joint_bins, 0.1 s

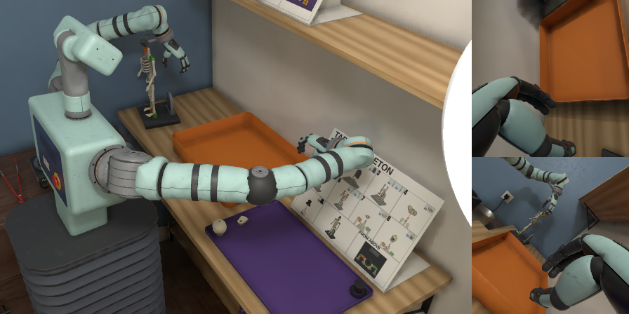R joints 76 62 -61 45 -63 113 54, 557 -300 263, 0 50 -87, 0 87 50, 25, tips 13 21 105, 17 58 105, 4 58 105. L joints 75 84 -44 106 126 -102 20, 473 324 319, 1 35 -93, -67 70 26, 49, tips 12 -9 104, 18 -70 105, 4 -70 105. Torso joints 293. Base. Camera -274 -1128 1059, 47 67 -57, 82 -57 2

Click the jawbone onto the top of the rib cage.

128 128 128 128 128 128 128 80 128 128 128 128 128 128 128 128 128 130 119 126 129 136 125 122 155 128 128 128 128 128 128 128 128 128 128 128 128 128
